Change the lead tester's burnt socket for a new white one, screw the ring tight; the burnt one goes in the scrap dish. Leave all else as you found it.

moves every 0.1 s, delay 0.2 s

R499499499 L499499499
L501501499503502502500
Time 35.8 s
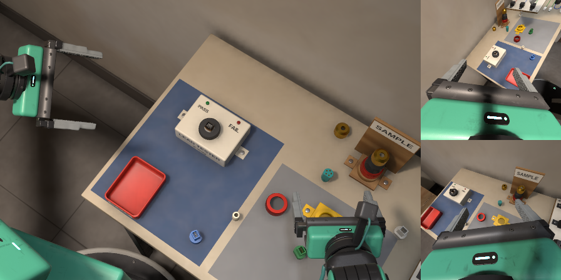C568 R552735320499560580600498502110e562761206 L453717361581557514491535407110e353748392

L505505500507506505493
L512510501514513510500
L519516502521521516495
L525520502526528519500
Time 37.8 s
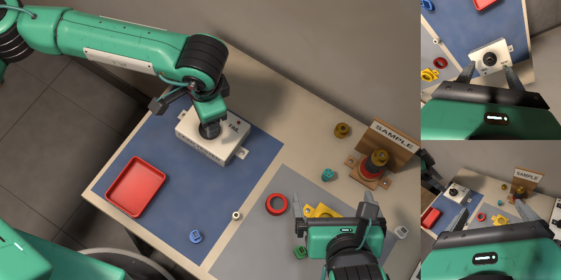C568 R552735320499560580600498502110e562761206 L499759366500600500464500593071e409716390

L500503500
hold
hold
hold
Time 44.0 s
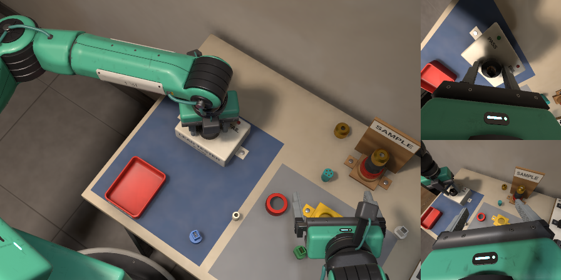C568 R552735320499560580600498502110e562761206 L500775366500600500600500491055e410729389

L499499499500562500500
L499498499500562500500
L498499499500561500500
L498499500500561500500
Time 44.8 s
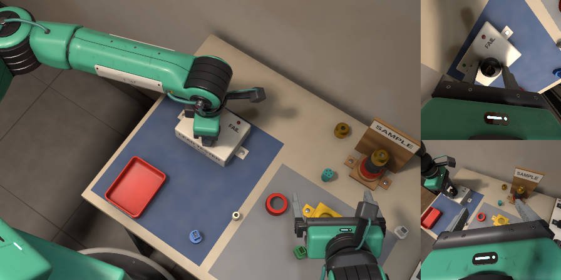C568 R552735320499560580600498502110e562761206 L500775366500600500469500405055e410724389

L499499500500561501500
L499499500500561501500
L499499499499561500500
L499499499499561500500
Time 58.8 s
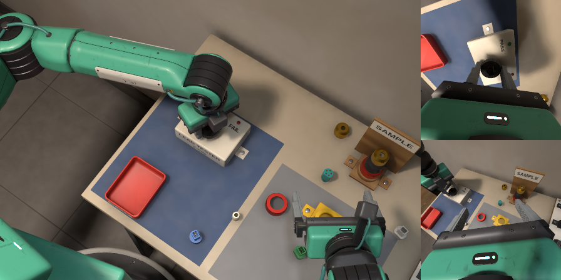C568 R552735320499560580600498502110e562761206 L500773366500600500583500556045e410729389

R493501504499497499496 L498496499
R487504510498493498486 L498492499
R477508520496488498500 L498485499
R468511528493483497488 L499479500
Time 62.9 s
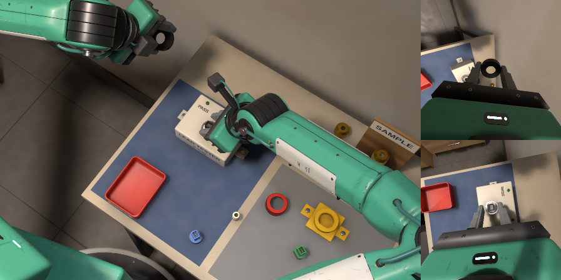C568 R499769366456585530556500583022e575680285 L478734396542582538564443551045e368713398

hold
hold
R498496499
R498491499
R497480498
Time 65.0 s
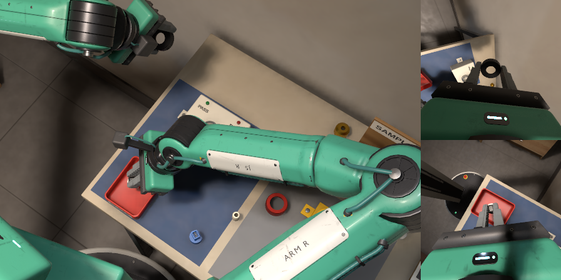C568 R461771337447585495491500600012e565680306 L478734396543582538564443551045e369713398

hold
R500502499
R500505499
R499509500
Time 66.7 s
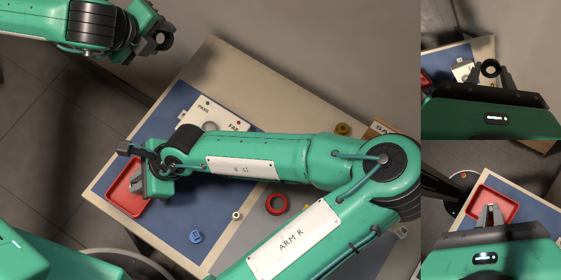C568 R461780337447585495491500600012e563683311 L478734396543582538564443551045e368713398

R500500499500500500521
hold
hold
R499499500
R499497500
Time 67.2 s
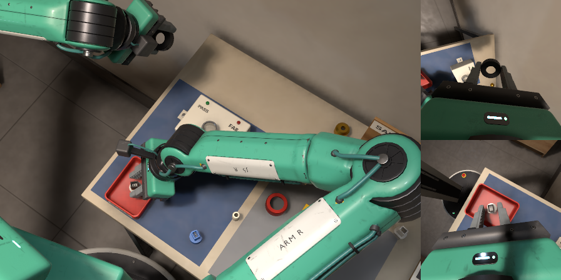C568 R461780337447585495491500600033e563684311 L478734396543582538564443551045e368713398

R499493499
R500484498
R500472499
R503466499500502499500
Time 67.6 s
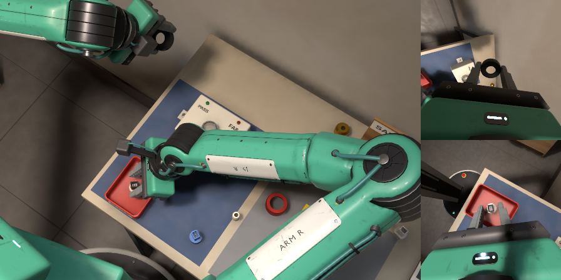C568 R461778337447585495491500600033e564682309 L478734396543582538564443551045e368713398

R512468498500507498500
R526477496498514497503
R542488495497522495500e519490450
R553496494496527494500
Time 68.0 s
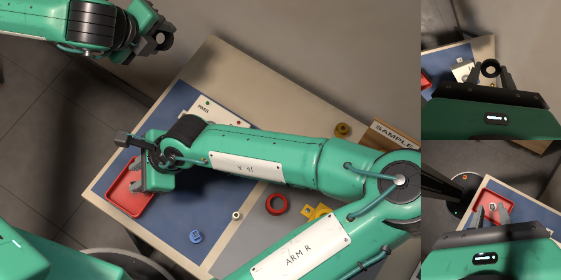C568 R465765336449586499498500600033e568675296 L478734396543582538564443551045e368713398

R558499494496530493500
R559500494496531493503
R560501493496531492500
R560501493495531492500e509509447
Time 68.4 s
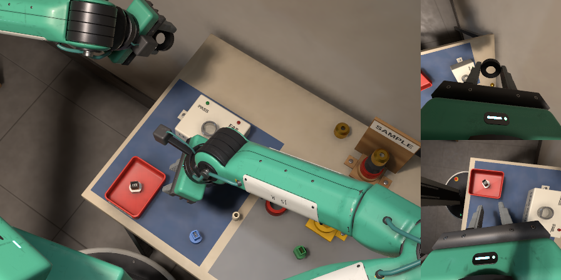C568 R487763334458590513537505593039e575673271 L479734396543582538564443551045e368713398

R560500493496532492500
R560500492497532492500
R559500491498531493500
R555500491499529495503
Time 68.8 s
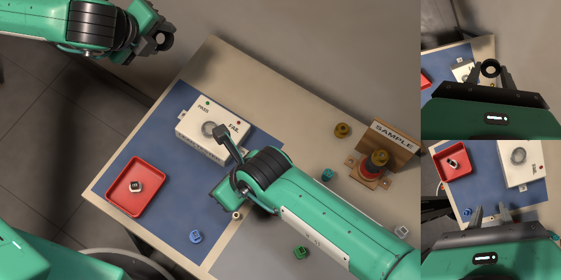C568 R513764332475594523575504566039e579680247 L479734396543582538564443551045e368713398

R546500491500525496500
R540499492501522496500
R535499493501519496500e504546474
R528500494501516497500e496499482
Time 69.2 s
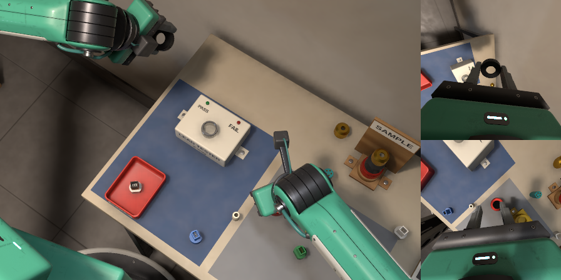C568 R534764328490595529594500533042e581696230 L479733396543582538564443551045e368713398

R524500493502514498500e485454489
R524498492502514498500e483451488
R522498493502513499500e489478489
R526500493503514499500e492491488
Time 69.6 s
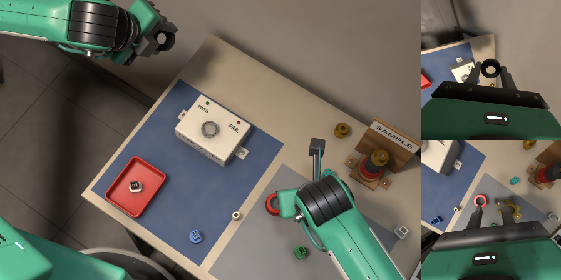C568 R546765326500595532599497510042e577689223 L478734396542582538564443551045e368713398

R537500490505521498500
R547499487507528498500
R551498485507530498500
R552499485507530498500
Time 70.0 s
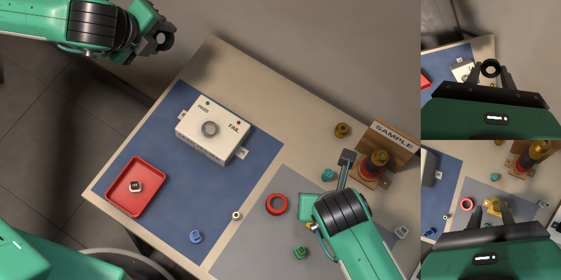C568 R560765323510593536598496483042e571681216 L479734396542582538564443551045e368713398

R554499485508531497500
R553500485508530497500
R545504486506525498500
R535508489504519498500
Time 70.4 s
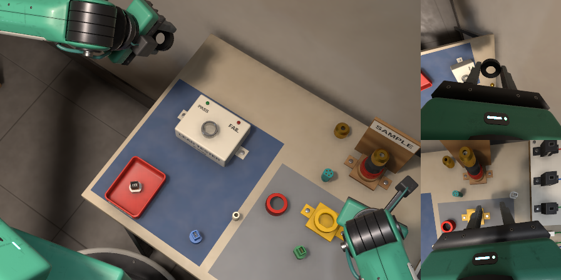C568 R582765317529588538581498442042e567677212 L478734396543582538564443551045e368713398

R521511494502511499500
R509511498
R502506499
R499502499500500499500
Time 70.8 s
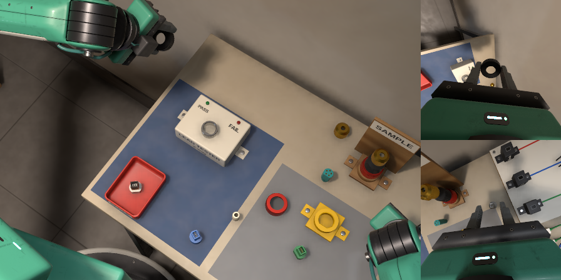C568 R595769313538586534565501424042e569680212 L479734396542582538564443551045e368713398

hold
hold
hold
R499501500
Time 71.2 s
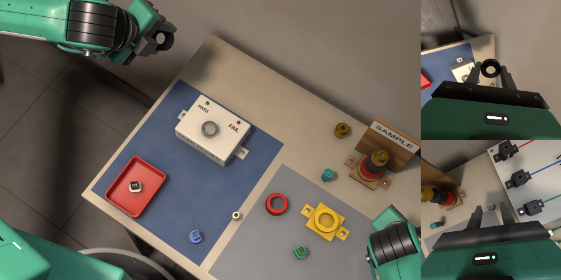C568 R596770313539585534565500424042e569681212 L478734396543582538564443551045e368713398

R500505500500500500495
R500511501
R500516502500500500491
R500518502
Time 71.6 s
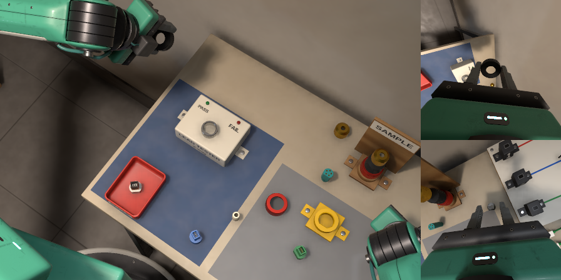C568 R596773314539586534565500424037e570682213 L478733396543582538564443551045e368713398

R500517502
R500512501500501500500
R500507501
R500503500
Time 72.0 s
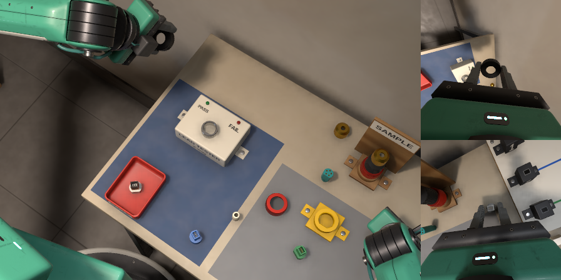C568 R596781315539586534565500424031e573688215 L479734396542582538564443551045e368713398

R499501499500500499469
hold
hold
hold
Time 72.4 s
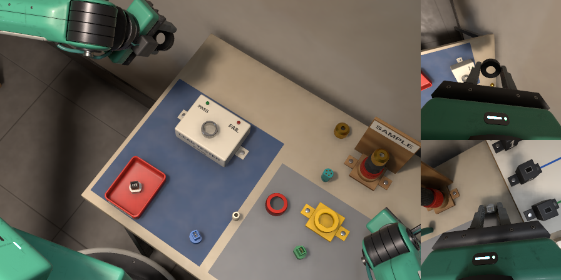C568 R597782315540586533565500424015e574689215 L478734396542582538564443551045e368713398

R499497500
R499492500
R499485499e496490500
R498472499
R497462500
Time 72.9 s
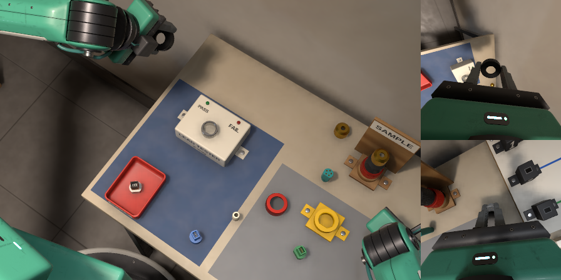C568 R597780315540585534565500424015e573687215 L479734396542582538564443551045e368713398

R494458502
R488462505500499501500
R473474513500497500500
R459487522500496500500
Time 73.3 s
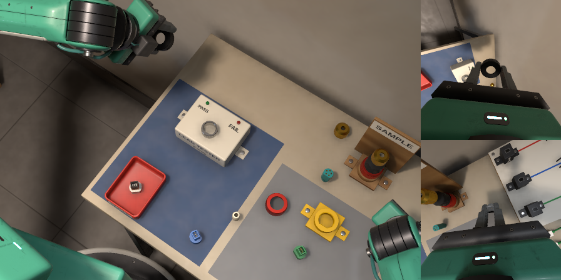C568 R595765316540585533565500424015e568679212 L478733396543582538564443551045e368713398

R449497527500496500500e523531521
R447500528500496500500
R458500522501497500500
R471500515501498500500
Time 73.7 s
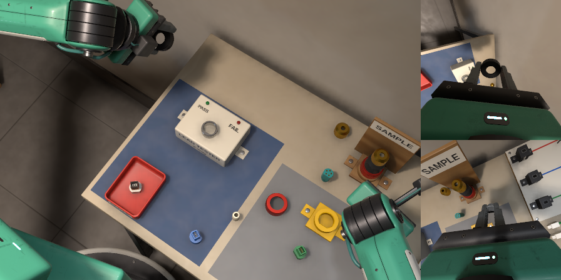C568 R578760325538586535569499428015e576691219 L478734396542582538564443551045e368713398

R478499510500498500500e516569518
R480500508500498500500e512595521
R481501507e505597527
R475500512500498500500e499584543
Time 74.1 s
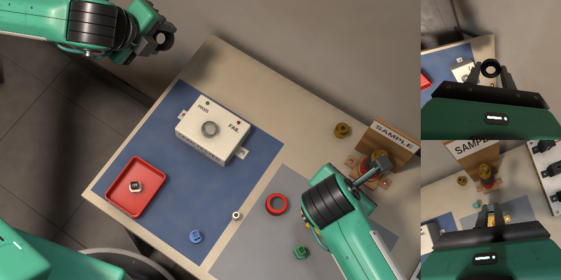C568 R565760332536586537571500430015e583720227 L478733396543582538564443551045e368713398

R463501519500497500500
R454500525500496500500
R447499529500496500500e494533575
R444499530500496500500e496507573
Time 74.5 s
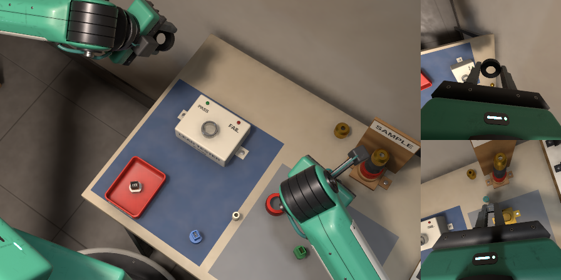C568 R553761338535586539574500433015e581751249 L479733396542582539564443551045e368713398

R443499530500495500500e495492571
R443500530500495500500e493484569
R442500530500495501500e490476568
R442500530500495501500e487472565
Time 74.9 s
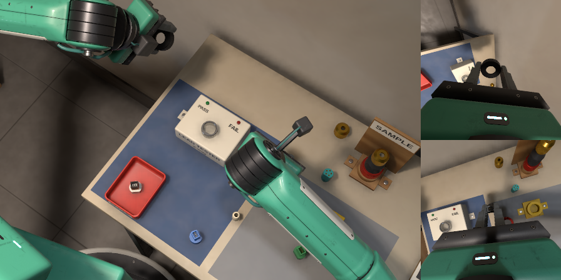C568 R530761351533585540578500438015e579750280 L478734396542582538564443551045e368713398

R447501527500495501500e484470557
R453502524500496501500e481471550
R467505516500497501500e487477532
R481507509e494483516
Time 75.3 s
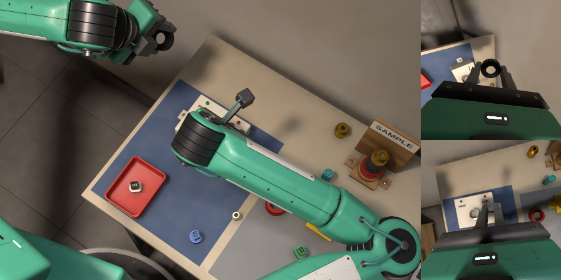C568 R508762363530585542582499443015e571737306 L478734396542582538564443551045e369713398

R491507503e498489506
R496504501e500491502
R498502500e500492501
Re501492500
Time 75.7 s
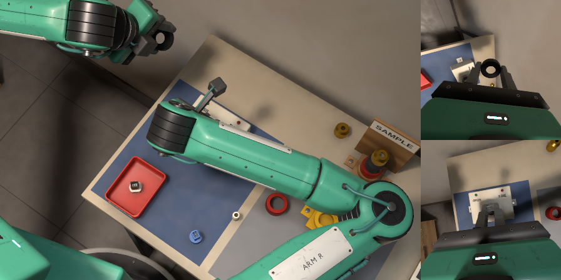C568 R500765366529586543583500444015e570731310 L478733396543582538564443551045e368713398

hold
hold
hold
hold
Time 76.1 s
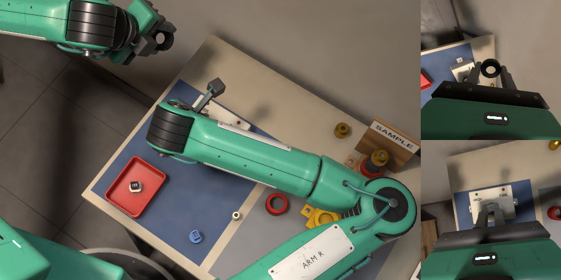C568 R500765367529586543583500444015e570729310 L478734396543582538564443551045e368713398

R499500500501500500500e500494500
R499502500e502491499
R499503499e500491500
R499504499e500495500
R499504499
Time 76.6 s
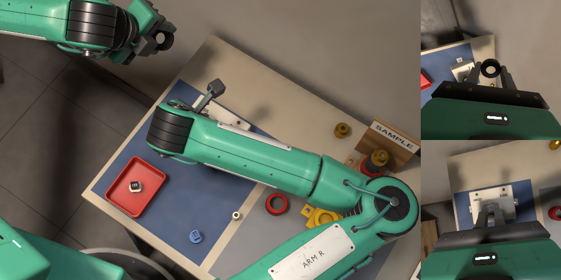C568 R500766367529585543583500444015e570726310 L478734396543582538564443551045e368713398

R500503499
R500504499
R499504499
R499505499
